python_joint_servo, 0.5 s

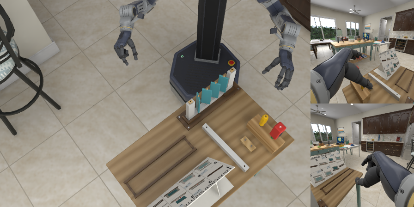R joints 91 32 -62 120 53 -54 28, 501 -319 364, 63 46 -63, 78 -44 45, 30, tips 15 16 124, 15 78 125, 7 43 74, -10 40 66, -21 39 59. L joints 94 34 -65 120 53 -52 30, 499 323 363, 63 -46 -63, -77 -45 -44, 96, tips 15 12 123, 21 -106 124, 4 -106 125, -13 -107 122, -28 -104 102. Torso joints 611. Base. Camera 1310 77 1779, -39 -15 -91, -20 98 -8
right.servo_j([1.589, 0.557, -1.086, 2.087, 0.922, -0.945, 0.491])
right.gripper.move(0.030)
right.move_thumb(0.015, 0.016, 0.124)
right.move_index(0.015, 0.078, 0.125)
right.move_middle(0.007, 0.043, 0.074)
right.move_ring(-0.010, 0.040, 0.066)
right.move_little(-0.021, 0.039, 0.059)
left.servo_j([1.634, 0.592, -1.143, 2.091, 0.929, -0.916, 0.531])
left.gripper.move(0.096)
left.move_thumb(0.015, 0.012, 0.123)
left.move_index(0.021, -0.106, 0.124)
left.move_middle(0.004, -0.106, 0.125)
left.move_ring(-0.013, -0.107, 0.122)
left.move_little(-0.028, -0.104, 0.102)
torso.move(0.611)
base.move(0.000, 0.000, 0.000)

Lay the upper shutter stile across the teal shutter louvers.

right.servo_j([1.588, 0.558, -1.086, 2.084, 0.923, -0.944, 0.490])
left.servo_j([1.631, 0.591, -1.143, 2.091, 0.925, -0.916, 0.533])
base.move(-0.012, 0.124, -0.200)
